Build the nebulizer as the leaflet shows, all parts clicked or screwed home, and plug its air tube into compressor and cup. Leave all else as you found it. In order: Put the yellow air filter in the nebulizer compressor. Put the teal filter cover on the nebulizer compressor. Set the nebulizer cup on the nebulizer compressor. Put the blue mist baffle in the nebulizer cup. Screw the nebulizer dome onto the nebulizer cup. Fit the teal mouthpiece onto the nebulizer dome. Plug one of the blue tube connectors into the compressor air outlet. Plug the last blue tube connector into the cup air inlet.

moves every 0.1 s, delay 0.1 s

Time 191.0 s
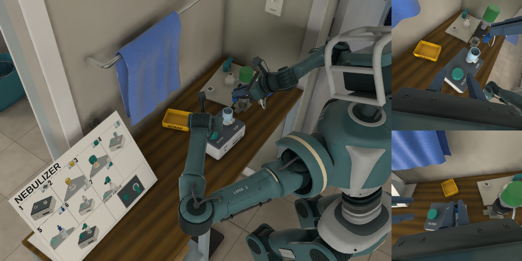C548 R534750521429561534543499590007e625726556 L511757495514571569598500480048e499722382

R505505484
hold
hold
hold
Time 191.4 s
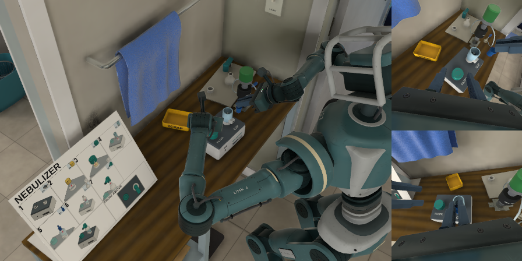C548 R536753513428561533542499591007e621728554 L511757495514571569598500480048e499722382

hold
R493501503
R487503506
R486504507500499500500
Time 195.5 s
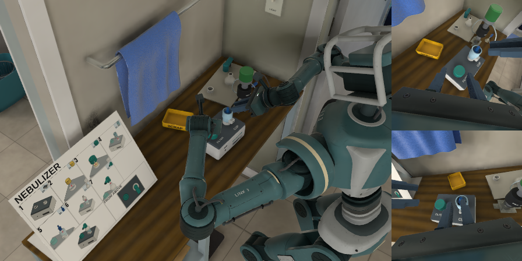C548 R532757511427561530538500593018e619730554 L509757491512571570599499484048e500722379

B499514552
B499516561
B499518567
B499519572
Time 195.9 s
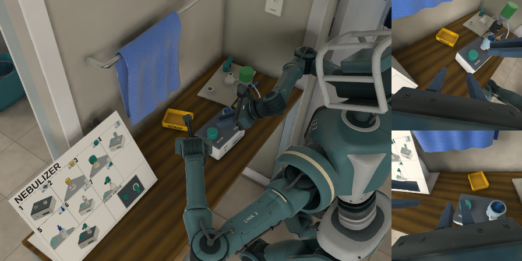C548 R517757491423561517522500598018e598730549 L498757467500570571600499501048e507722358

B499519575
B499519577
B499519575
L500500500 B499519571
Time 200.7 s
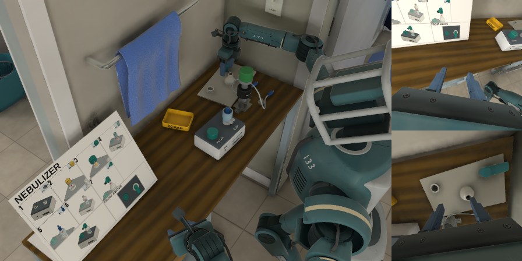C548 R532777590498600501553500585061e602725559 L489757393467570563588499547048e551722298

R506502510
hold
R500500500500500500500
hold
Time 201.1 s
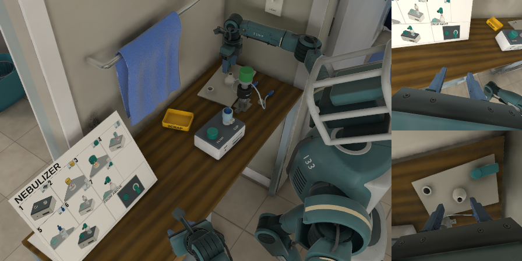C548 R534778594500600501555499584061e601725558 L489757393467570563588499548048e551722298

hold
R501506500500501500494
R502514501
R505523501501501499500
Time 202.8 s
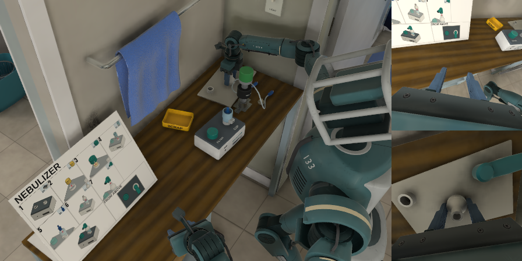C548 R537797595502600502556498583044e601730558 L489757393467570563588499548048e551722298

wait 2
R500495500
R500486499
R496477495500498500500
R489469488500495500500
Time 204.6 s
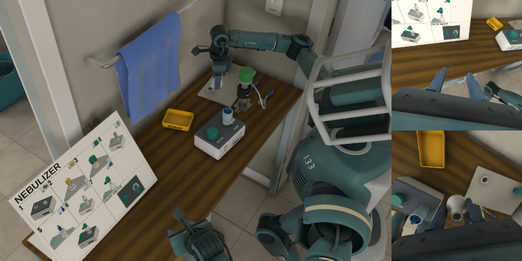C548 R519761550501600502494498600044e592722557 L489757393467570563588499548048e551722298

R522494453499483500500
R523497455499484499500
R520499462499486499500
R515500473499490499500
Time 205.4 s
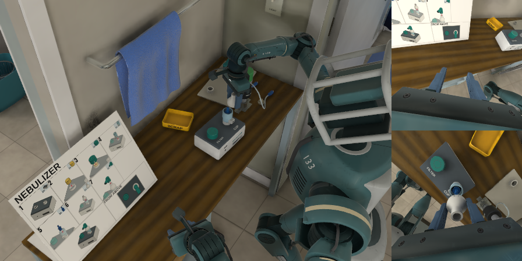C548 R533757519501600502456498590044e594721557 L489757393467570563588499547048e551722298

hold
R494502499
R489505498
R489507498
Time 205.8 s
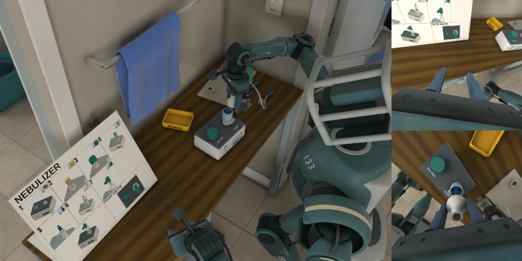C548 R532757519501600502456499590044e593721557 L489757393467570563588499547048e551722298

R492507498
R496507499
R499507500
R500508501
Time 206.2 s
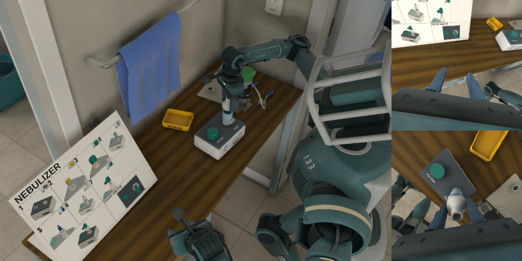C548 R528760518501600502456499590044e590722557 L489757393467570563588499548048e551722298

R500509501
R500510500
R500510500
R500509500
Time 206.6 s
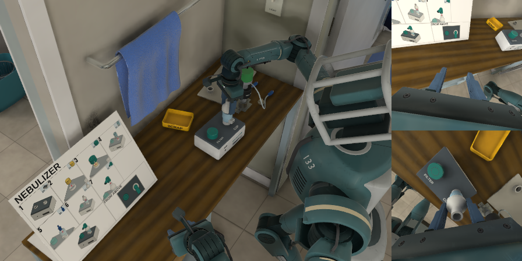C548 R528764518501600502456499590044e590724557 L489757393467570563588499548048e551722298

R500508500
R500507501
Re500497500
hold
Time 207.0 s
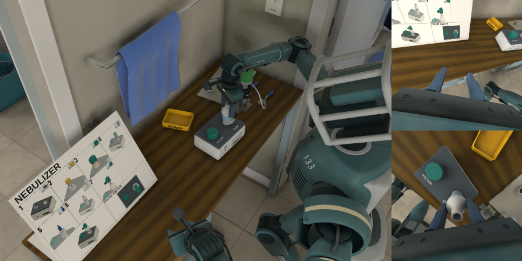C548 R528767518501600502456499590044e591725557 L489757393467570563588499548048e551722298

hold
R500502501500512500500
R500502501500525500500
R500502501500536500500
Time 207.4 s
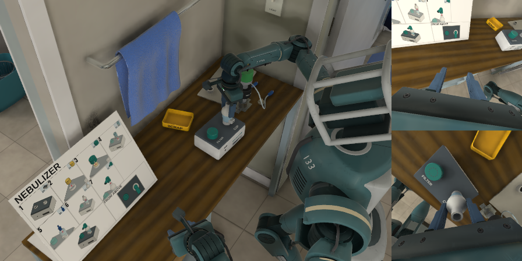C548 R528767518501600501462499593044e591724557 L489757393467570563588499548048e551722298

R500502501500543500500
R500502501500547500500
R500502501500547500500
R500502501500547500500
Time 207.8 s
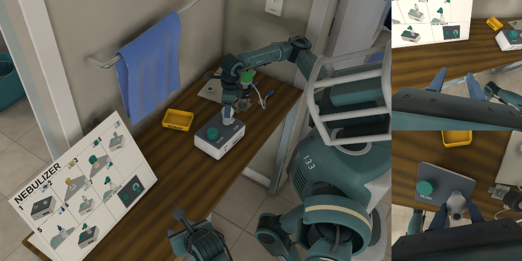C548 R528767518501600502522498598044e591724557 L489757393467570563588499548048e551722298

R500502501500547500500e500498500
R500502501501547500500
R500502501501548500500
R500502501500547501500
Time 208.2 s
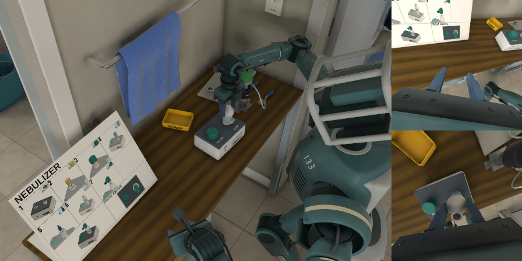C548 R529767518502600501579498561044e590724557 L489757393467570563588499548048e551722298

R500502501500545501500
R500502501501539500500
R500502501501530500500
R500501501500517500500
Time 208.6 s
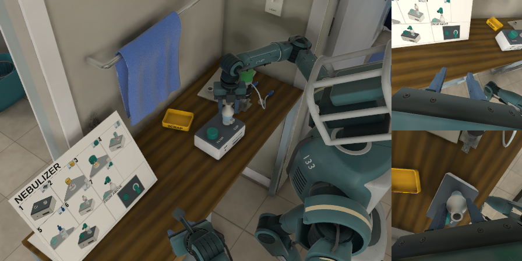C548 R529768518502600501600498500044e590724557 L489757393467570563588499547048e551722298

R500501501500507500500
hold
hold
R500501501501500500510
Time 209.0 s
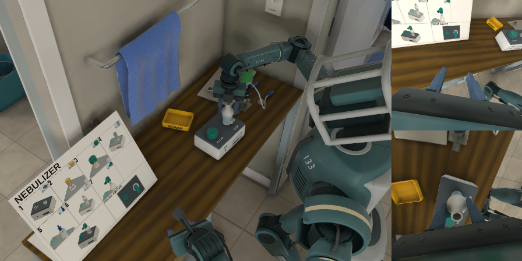C548 R529768518502600501599498484044e591724557 L489757393467570563588499548048e551722298

R500501501501500500509
R500501500
hold
R500500500500498500500
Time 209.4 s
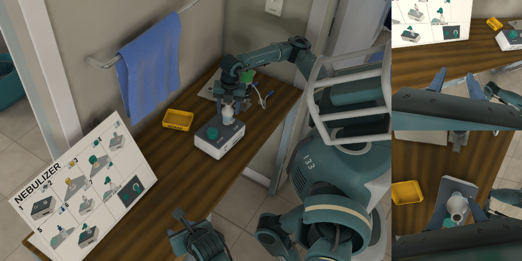C548 R529768518502600502599499484053e590724557 L489757393467570563588499548048e551722298

R500500500500487500500e500497500
R500500500499474500500
R500500500499461500500
R500500500500453500500
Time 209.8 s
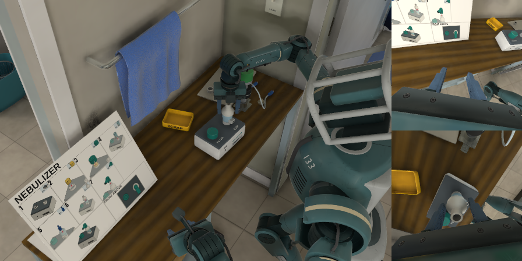C548 R529768518502600502600498504053e591724557 L489757393467570563588499548048e551722298

R500500500500449500500
R500500500500448500500
R500500500500449500500e500498500
R500500500500449499500
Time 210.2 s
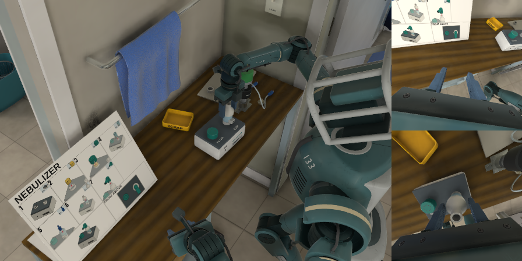C548 R529768518501600502563498577053e591724557 L489757393467570563588499547048e551722298

R500499500500448499500
R500500500500449500500
R500500500500449500500
R500500500499448499500
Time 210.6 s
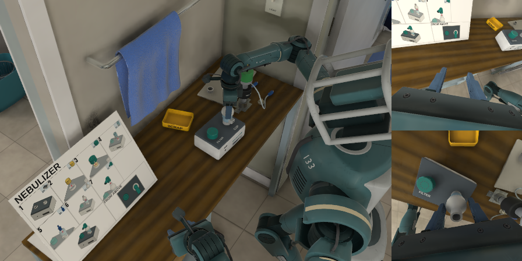C548 R529768518501600502491498600053e591724557 L489757393467570563588499548048e551722298

R499500500499448499500e499497500
R500500500500448500500
R500500500500448500500
R500500500500449500500
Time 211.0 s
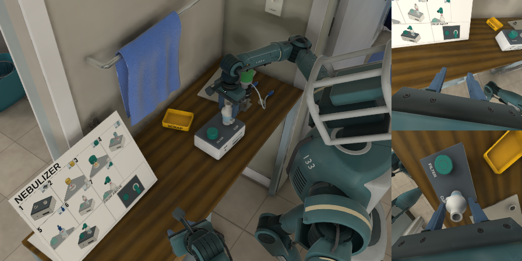C548 R529768518501600502423500564053e591724557 L489757393467570563588499548048e551722298

R500500500500449500500
R500500500500448499500
R500500500500448499500
R500500500499449499500e500498500
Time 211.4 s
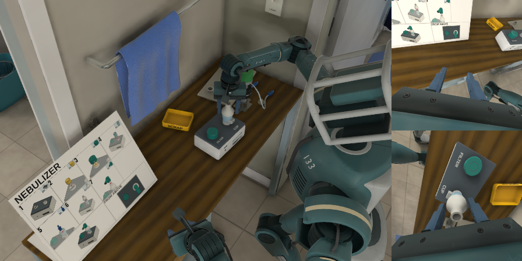C548 R528768518501600502400501492053e591725557 L489757393467570563588499548048e551722298

R500500500499448500500
R500500500500449500500
R500500500500448500500
R500500500500448499500
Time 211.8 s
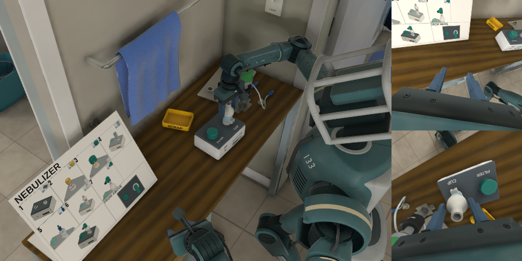C548 R529768518501600501435502424053e591724557 L489757393467570563588499547048e551721298

R500500500500448499500
R500500500500450500500e500499500
R500500500500458500500
R500500500500467500500
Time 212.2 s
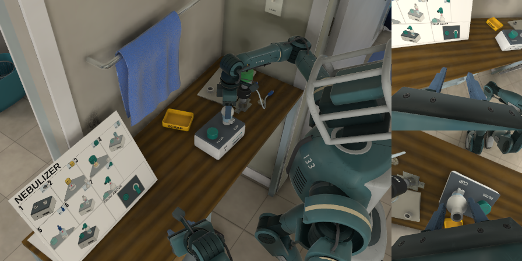C548 R528768518501600502505501400053e591725557 L489757393467570563588499547048e551721298

R500500500500481500500
hold
hold
hold
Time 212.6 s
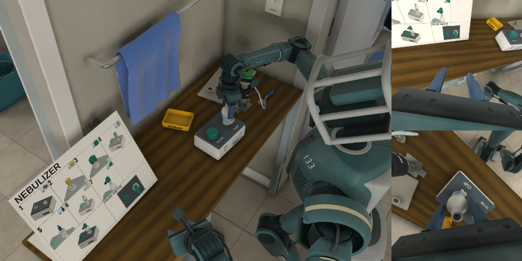C548 R528768518501600502528501404053e591725557 L489757393467570563588499548048e551722298

R500501500500500499487
hold
R500500500500500500500
hold
hold
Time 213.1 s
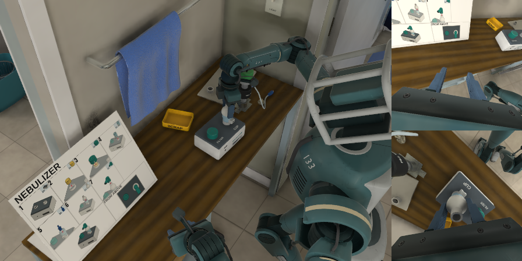C548 R529768518502600501528501404044e590725557 L489757393467570563588499548048e551722298

R500500501500500500495
R500500501500507500500
R500500501500520500500
R500500501500533501500
R500500501501544501500e500497500
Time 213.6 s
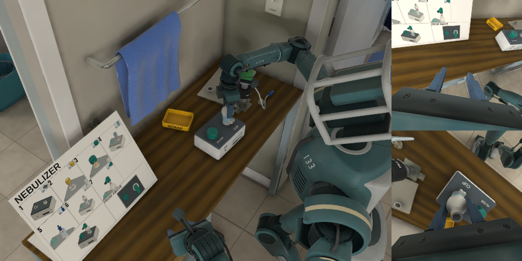C548 R529768518502600501520501402044e590725557 L489757393467570563588499548048e551722298

R500500501501550500500
R500500501500552501500
R500500501501552501500
R500500501501552500500
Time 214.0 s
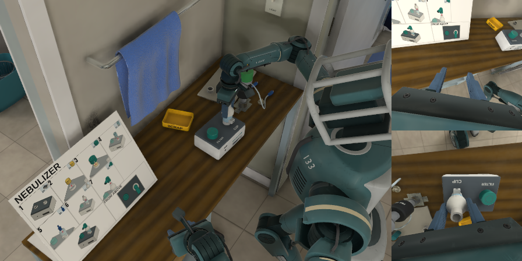C548 R529768518501600501447501415044e591725557 L489757393467570563588499548048e551722298

R500500501501551500500
R500500501501552500500e499496500
R500500501501551501500
R500500501501552500500
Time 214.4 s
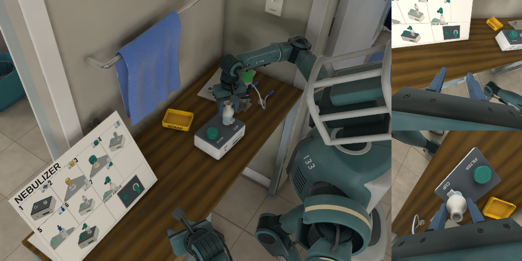C548 R529768518502600501403502477044e591724557 L489757393467570563588499548048e551722298

R500500501501551500500
R500500501501551500500
R500500501501551500500
R500500501501552500500
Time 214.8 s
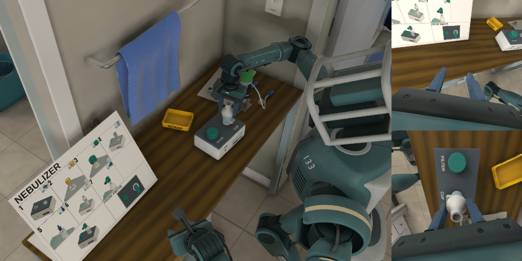C548 R529768518501600500415501552044e591724557 L489757393467570563588499548048e551722298

R500500501501552500500
R500500501501552500500e499496500
R500500501501551500500
R500500501501552500500
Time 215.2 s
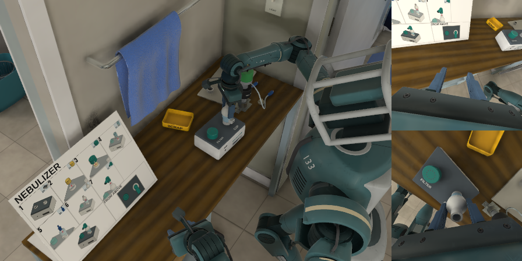C548 R529768518501600501467500594044e591724557 L489757393467570563588499548048e551722298

R500500501501552500500
R500500501501551499500
R500500501501551499500
R500500501501552500500
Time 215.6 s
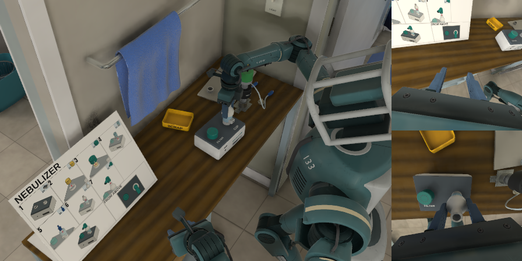C548 R529768518501600501543499590044e591724557 L489757393467570563588499547048e551722298

R500500501501551500500
R500500501501551499500
R500500501501547499500e498496500
R500500501501539500500
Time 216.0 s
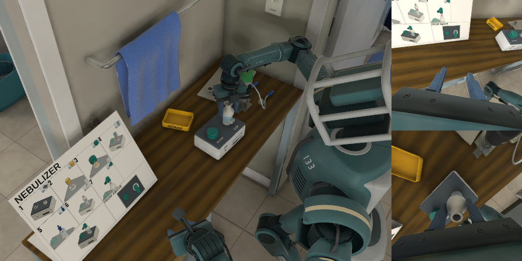C548 R528768518501600501597499525044e591725557 L489757393467570563588499548048e551722298

R500500501501526499500
R500500501501511499500
hold
hold
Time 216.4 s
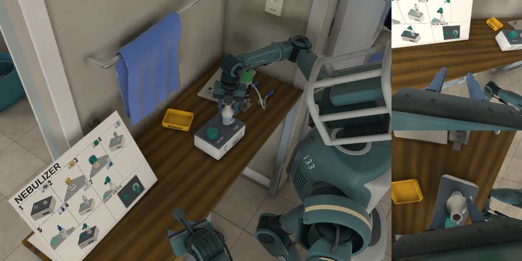C548 R529768518501600501599499485044e591724557 L489757393467570563588499548048e551722298

R500500501501500499510
R500500501501500499509
hold
R500500500500499500500
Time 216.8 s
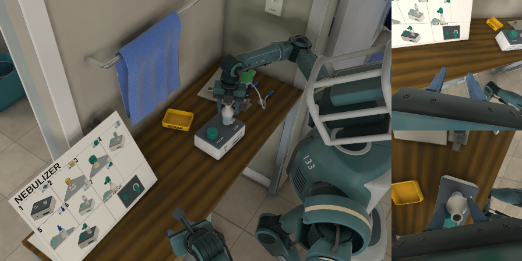C548 R528768518501600502599499484053e591724557 L489757393467570563588499548048e551722298

R500500499500497500500
R501500499500487500500
R500500500500474500500
R500500501500461499500
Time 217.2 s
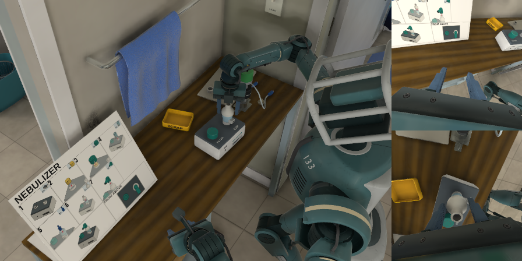C548 R529768518501600502600499492053e591724557 L489757393467570563588499548048e551722298

R500500500500452499500
R500500499500450500500
R500500500500449500500
R500500500499448499500
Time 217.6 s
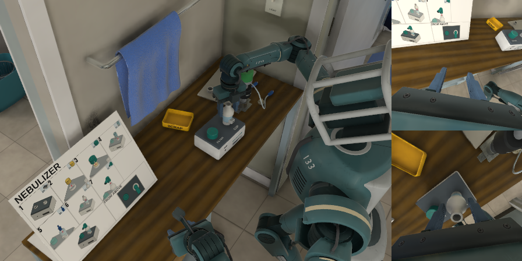C548 R529768518502600502588498547053e591724557 L489757393467570563588499548048e551722298

R500500500499448499500e500498500
R500500500500448500500
R500500500500448500500
R500500500500449500500
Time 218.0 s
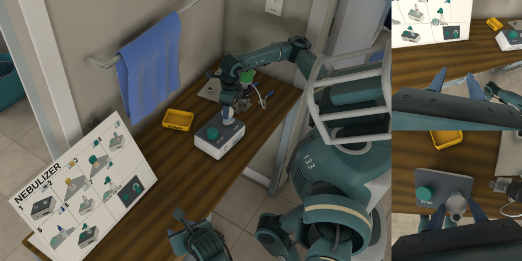C548 R529768518501600502519498598053e591724557 L489757393467570563588499548048e551722298

R500500500500448500500
R500500500500448499500
R500500500500448499500e499497500
R500500500499448500500
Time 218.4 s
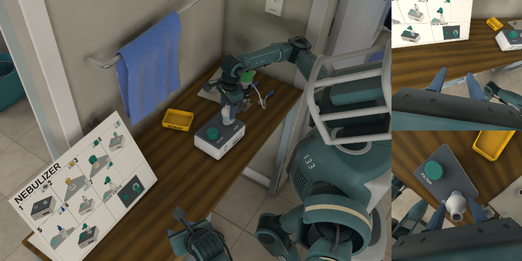C548 R529768518501600502445499584053e591725557 L489757393467570563588499547048e551722298

R500499500499449500500
R500500500500448499500
R500500500500448499500
R500500500500449500500
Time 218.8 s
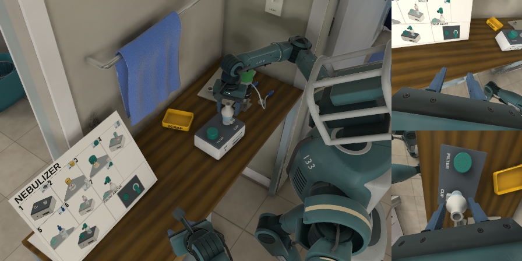C548 R529768518501600502402501520053e591724557 L489757393467570563588499548048e551722298

R500500500500448500500
R500500500500449499500e499497500
R500500500500449499500
R499500500499449500500
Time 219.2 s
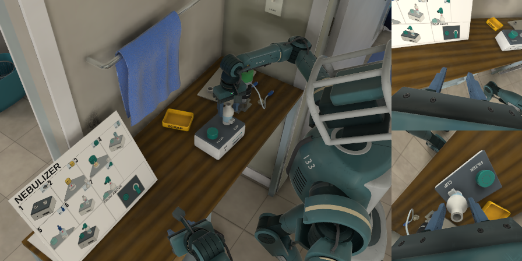C548 R529768518501600502411502454053e591724557 L489757393467570563588499548048e551722298

R500500500499448500500
R500500500500448499500
R500500500500450499500
R500500500500457500500
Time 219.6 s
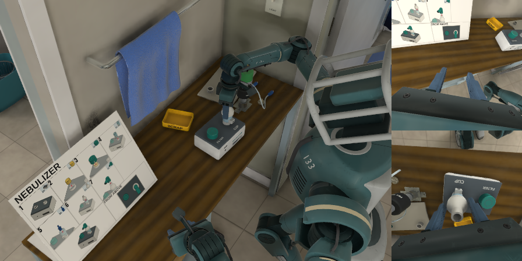C548 R529768518501600501478502402053e591725557 L489757393467570563588499547048e551722298

R500500500500466500500
R500500500500481500500e500498500
hold
hold
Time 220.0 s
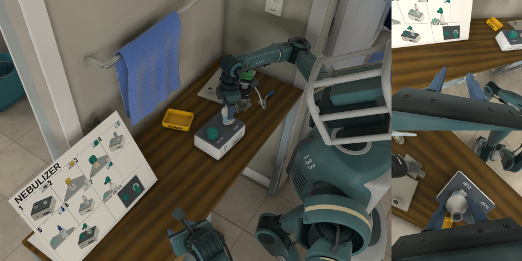C548 R528768518501600501527501404053e591725557 L489757393467570563588499548048e551722298

hold
R500500500500500500487
hold
hold
hold
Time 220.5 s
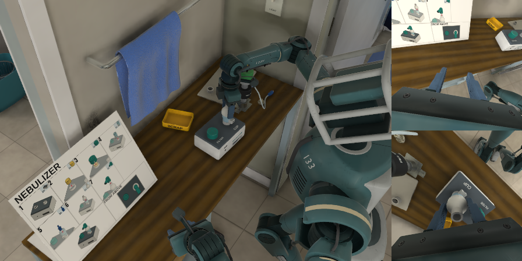C548 R529768518501600501528501404045e591725557 L489757393467570563588499547048e551722298

hold
R500500501500500500495
R500500501500507500500
R500500501500519500500
R500500501500532500500
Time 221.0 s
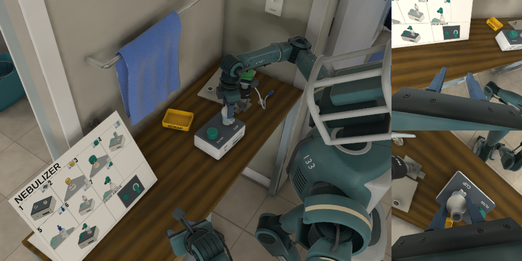C548 R529768518501600501524501403044e591725557 L489757393467570563588499548048e551722298

R500500501501543500500
R500500501501550500500
R500500501500551501500e501498500
R500500501501551501500
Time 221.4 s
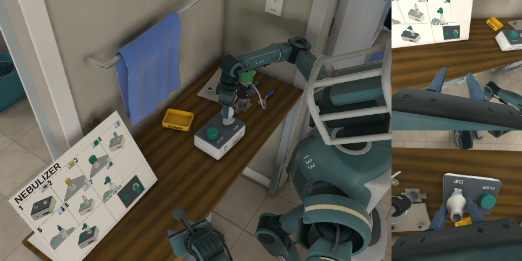C548 R529768518502600501457502410044e590725557 L489757393467570563588499548048e551722298

R500500501501551500500
R500500501501551500500
R500500501501551501500
R500500501501551501500e500497500
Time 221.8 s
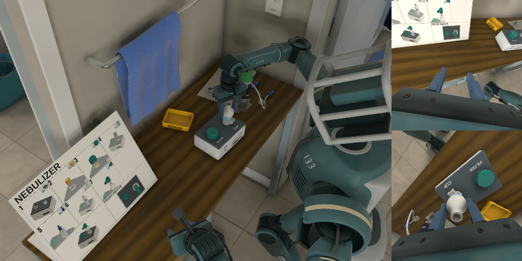C548 R529768518502600501406502465044e591725557 L489757393467570563588499548048e551721298

R500500501501550500500
R500500501501550500500
R500500501501550501500
R500500501501550501500
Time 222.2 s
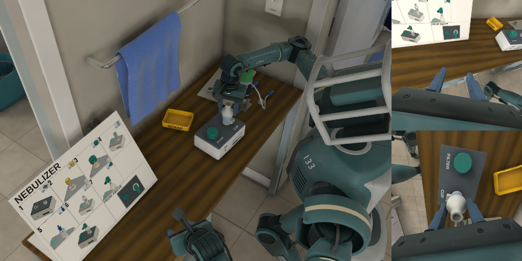C548 R529769518502600501405501530044e591724557 L489757393467570563588499548048e551722298

R500500501501551500500
R500500501501551500500
R500500501501550500500e499496500
R500500501501550500500
